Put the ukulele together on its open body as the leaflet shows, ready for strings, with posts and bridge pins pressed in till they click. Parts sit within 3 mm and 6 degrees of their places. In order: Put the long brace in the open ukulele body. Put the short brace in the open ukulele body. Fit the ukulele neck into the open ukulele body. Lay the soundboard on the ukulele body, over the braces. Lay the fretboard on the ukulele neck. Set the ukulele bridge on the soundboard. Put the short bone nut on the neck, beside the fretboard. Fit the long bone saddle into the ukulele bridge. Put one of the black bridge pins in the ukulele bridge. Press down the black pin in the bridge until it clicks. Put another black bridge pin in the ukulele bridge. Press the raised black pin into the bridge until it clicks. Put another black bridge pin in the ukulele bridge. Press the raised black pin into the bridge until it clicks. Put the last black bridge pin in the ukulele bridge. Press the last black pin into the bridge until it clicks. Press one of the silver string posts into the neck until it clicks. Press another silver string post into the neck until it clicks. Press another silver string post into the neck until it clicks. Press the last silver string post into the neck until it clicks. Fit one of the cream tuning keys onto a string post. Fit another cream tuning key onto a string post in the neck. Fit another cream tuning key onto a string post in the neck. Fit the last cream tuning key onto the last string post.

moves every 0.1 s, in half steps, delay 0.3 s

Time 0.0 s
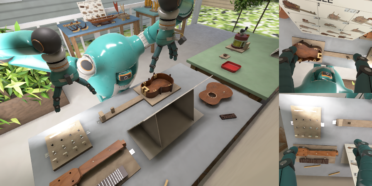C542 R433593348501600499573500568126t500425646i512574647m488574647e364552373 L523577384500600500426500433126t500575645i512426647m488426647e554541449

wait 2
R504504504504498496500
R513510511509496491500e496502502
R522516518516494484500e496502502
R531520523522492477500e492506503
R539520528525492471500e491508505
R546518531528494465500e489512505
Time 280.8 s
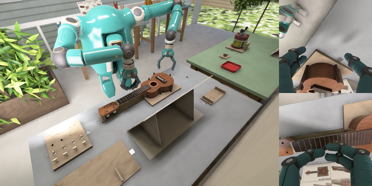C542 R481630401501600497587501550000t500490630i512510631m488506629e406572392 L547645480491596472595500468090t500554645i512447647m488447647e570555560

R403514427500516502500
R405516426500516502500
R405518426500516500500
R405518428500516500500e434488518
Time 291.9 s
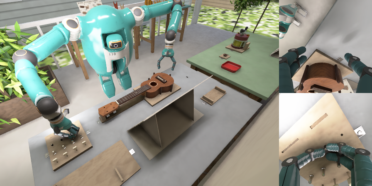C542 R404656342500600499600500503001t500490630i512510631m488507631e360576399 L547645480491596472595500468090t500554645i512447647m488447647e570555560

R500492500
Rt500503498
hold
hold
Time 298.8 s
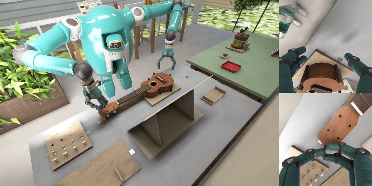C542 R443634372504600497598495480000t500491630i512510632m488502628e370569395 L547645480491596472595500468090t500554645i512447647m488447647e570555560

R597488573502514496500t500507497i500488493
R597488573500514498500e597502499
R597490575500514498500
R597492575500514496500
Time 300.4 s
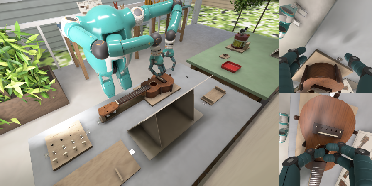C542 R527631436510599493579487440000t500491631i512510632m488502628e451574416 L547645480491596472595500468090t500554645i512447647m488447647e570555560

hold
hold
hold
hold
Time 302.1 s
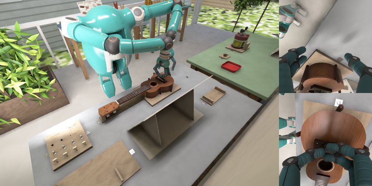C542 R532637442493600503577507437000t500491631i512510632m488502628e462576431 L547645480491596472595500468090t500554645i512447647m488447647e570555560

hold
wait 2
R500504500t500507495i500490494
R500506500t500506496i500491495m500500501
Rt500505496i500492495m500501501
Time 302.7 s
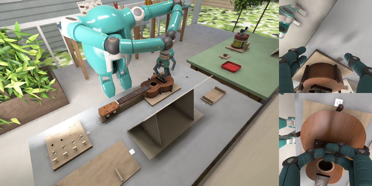C542 R532637442493600503577507437000t500491631i512510631m488502628e462577431 L547645480491596472595500468090t500554645i512447647m488447647e570555560

Rt500505497i500492496
hold
Rt500505497m500501500
Ri500493497
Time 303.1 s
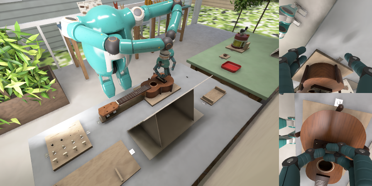C542 R532638442493600503577507437000t500491631i512509631m488502629e462577431 L547645480491596472595500468090t500554645i512447647m488447647e570555560

Rt500504497
hold
Ri500494497
hold
hold
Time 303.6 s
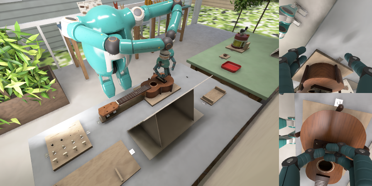C542 R532638442493600503577507437000t500490631i512509631m488503629e462577431 L547646480491596472595500468090t500554645i512447647m488447647e570555560

hold
R500506500
hold
R500506500
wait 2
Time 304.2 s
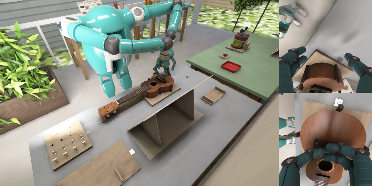C542 R532638442493600503577507437000t500490631i512509630m488503629e462577431 L547645480491596472595500468090t500554645i512447647m488447647e570555560

hold
R502506500
hold
hold
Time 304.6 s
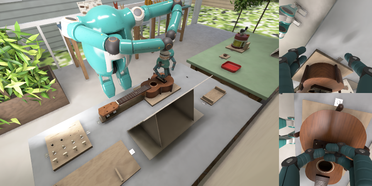C542 R532638442493600503577507437000t500490630i512509630m488503629e462577431 L547645480491596472595500468090t500554645i512447647m488447647e570555560

hold
hold
hold
hold
hold
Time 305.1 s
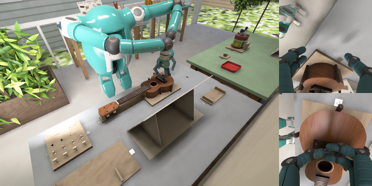C542 R533638442493600503577507437000t500490630i512509630m488503629e463577432 L547645480491596472595500468090t500554645i512447647m488447647e570555560

hold
hold
hold
hold
R500506500
Ri500495499m500501501
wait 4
Ri500494497
hold
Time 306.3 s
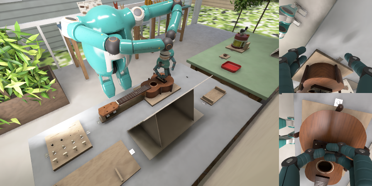C542 R533638442493600503577507437000t500491630i512510632m488504629e463577432 L547645480491596472595500468090t500554645i512447647m488447647e570555560

hold
R500500500
R500498498
R500496496498500502500
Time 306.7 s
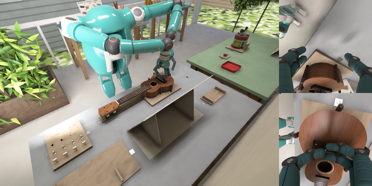C542 R533639442493600503577507437000t500491630i512509631m488504630e463577432 L547645480491596472595500468090t500554645i512447647m488447647e570555560

R501496494496500502500
R502500496
R500502496498500500500
hold
hold
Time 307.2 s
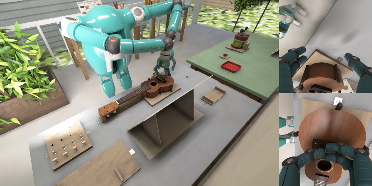C542 R533638441492600501577507437000t500491630i512509631m488504630e463577432 L547645480491596472595500468090t500554645i512447647m488447647e570555560

hold
R500502500
hold
R500502500
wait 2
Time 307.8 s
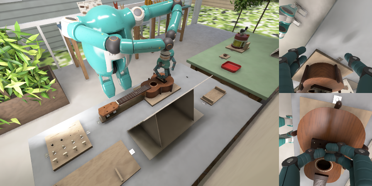C542 R533638440492600500577507437000t500491630i512509631m488504630e463577432 L547645480491596472595500468090t500554645i512447647m488447647e570555560

hold
R500502500
hold
Rt500503499i500494497
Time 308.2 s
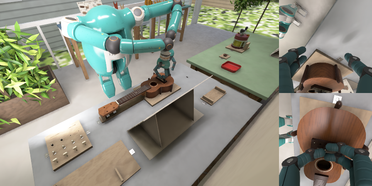C542 R533639440492600500577507437000t500491630i512509631m488504630e463577432 L547645480491596472595500468090t500554645i512447647m488447647e570555560

hold
hold
R500502500
hold
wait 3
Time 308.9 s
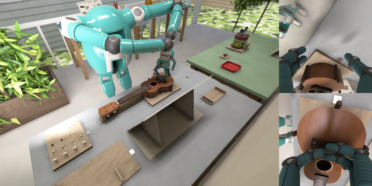C542 R533639440492600500577507437000t500491630i512509631m488504630e463577432 L547645480491596472595500468090t500554645i512447647m488447647e570555560

R500502500
hold
hold
hold
R500502500
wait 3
R502504498
hold
hold
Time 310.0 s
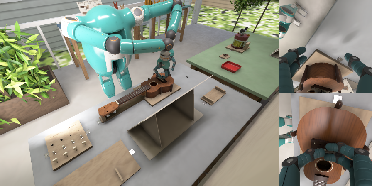C542 R533639441492600500577507437000t500491630i512509631m488504630e463577432 L547645480491596472595500468090t500554645i512447647m488447647e570555560

hold
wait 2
R502504500496508502500t500504498i500493495m500499499
R500504500494518503500
R500504500492526501500
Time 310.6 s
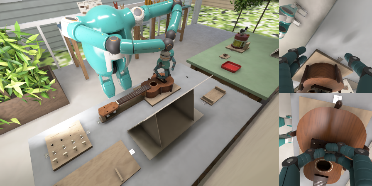C542 R533639440492600501577507437000t500491630i512508631m488504630e463577433 L547645480491596472595500468090t500554645i512447647m488447647e570555560

R500504500490532501500i500493496
R500502500490534503500
R500504498492532503500e508492513
R500504498492524503500
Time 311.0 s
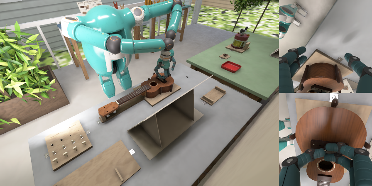C542 R533639441491600498569505428000t500491630i512508631m488503629e464577434 L547645480491596472595500468090t500554645i512447647m488447647e570555560

R500502498494518503500
hold
hold
hold
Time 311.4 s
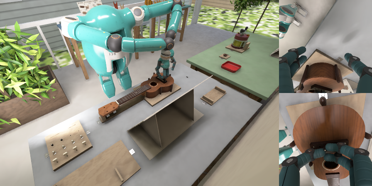C542 R532639441488599495552502414000t500491630i512508630m488503629e465576436 L547645480491596472595500469090t500554645i512447647m488447647e570555560

R500504496t500506497i500492495m500499499
Rm500498499
hold
hold
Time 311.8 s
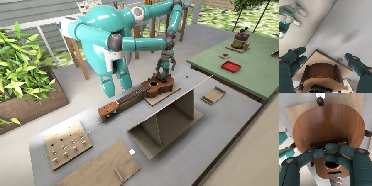C542 R532639441487599494548501412000t500491630i512508631m488503629e466576437 L547645480491596472595500468090t500554645i512447647m488447647e570555560

hold
R500504496490500501500
R500504496482500504500
R500502496481502506500t500505498i500493496m500501500
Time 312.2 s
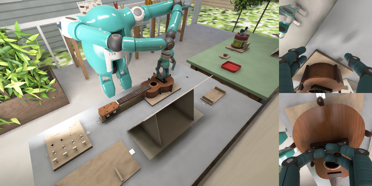C542 R532639441487599494548501412000t500491630i512508630m488502628e466576437 L547645480491596472595500468090t500554645i512447647m488447647e570555560

R499502494484502504500
R499502494490500503500
Rt500504499
hold
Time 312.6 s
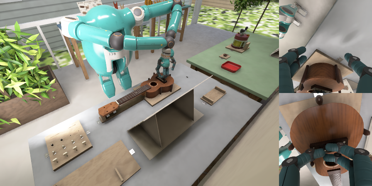C542 R532639441485597484548493413000t500491629i512508630m488502628e467575441 L547645480491596472595500469090t500554645i512447647m488447647e570555560

hold
Rt500506498i500492496m500498500
R500504498t500507497i500491495m500498499
hold
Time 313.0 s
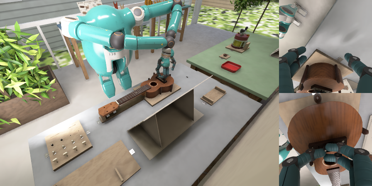C542 R532639440484597481548491413000t500492629i512508630m488503628e468575442 L547645480491596472595500468090t500554645i512447647m488447647e570555560

R500506498
hold
hold
hold
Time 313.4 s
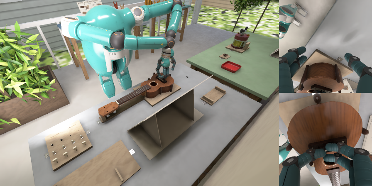C542 R532639440484597481548491413000t500492629i512508630m488502628e468575442 L547645480491596472595500468090t500554645i512447647m488447647e570555560

R498504500492500503500t500508495i500488493m500496498
R498504500486500504500t500509495
R500504500486500504500
R500504500489500505500
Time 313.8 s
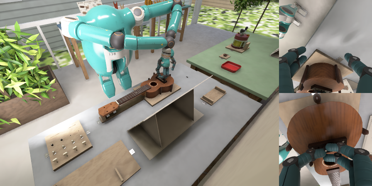C542 R532640440484597480548490413000t500493629i512508630m488502628e468575442 L547645480491596472595500468090t500554645i512447647m488447647e570555560

R498504500
hold
hold
Rt500508497i500489494
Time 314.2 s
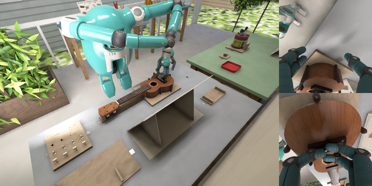C542 R532640441481594472549484414000t500493628i512508630m488501628e470575447 L547645480491596472595500468090t500554645i512447647m488447647e570555560

R498504498t500506498i500490495m500499499
Rt500505498i500491495
Rt500504499i500491496m500501500
Ri500492496
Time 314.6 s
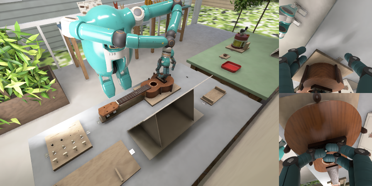C542 R532640441481594472549484414000t500493629i512508630m488501628e470575448 L547645480491596472595500468090t500554645i512447647m488447647e570555560

Rt500503499
hold
hold
Rt500503499
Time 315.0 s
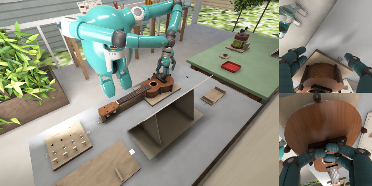C542 R532640440481594472549484414000t500493629i512509630m488502628e470575448 L547645480491596472595500468090t500554645i512447647m488447647e570555560

hold
Ri500493497m500500501
R498504498500506500500
R498504498500514500500
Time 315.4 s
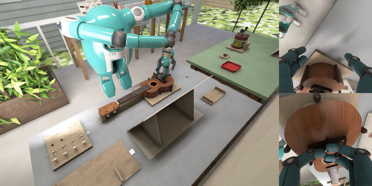C542 R532640440481594472549484414000t500492629i512508630m488502628e470575448 L547645480491596472595500468090t500554645i512447647m488447647e570555560

R498504500498522500500
R498504502498530500500
R498504500500528500500
R498504500500516500500
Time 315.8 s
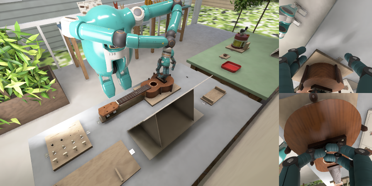C542 R532640440479594473543484411000t500492629i512508630m488503629e470575449 L547645480491596472595500468090t500554645i512447647m488447647e570555560

hold
hold
Rt500504498i500492496m500499499
Rt500507496i500490495m500497498
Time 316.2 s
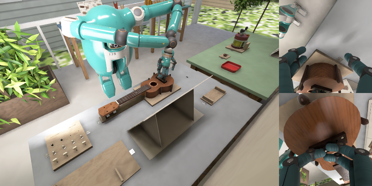C542 R532640441476594476528483406000t500492629i512508630m488503629e472575455 L547645480491596472595500468090t500554645i512447647m488447647e570555560

Rt500508496
Ri500489494m500497498e503494510
Re503494512
R500504500e503500506
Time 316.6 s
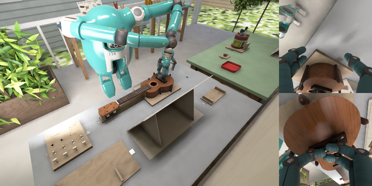C542 R532640441476594476528483406000t500492629i512508630m488502628e472575455 L547645480491596472595500468090t500554645i512447647m488447647e570555560

R500506500e502504502
R500506500e502504502
Re500504504
Re500504502
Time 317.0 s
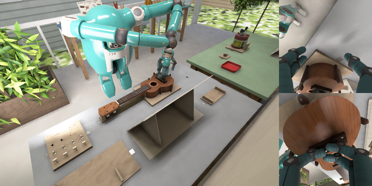C542 R532640441475594476528483405000t500493629i512508630m488501628e472574457 L547646480491596473595500468090t500554645i512447647m488447647e570555560

Re500502500
Re502502500
hold
hold
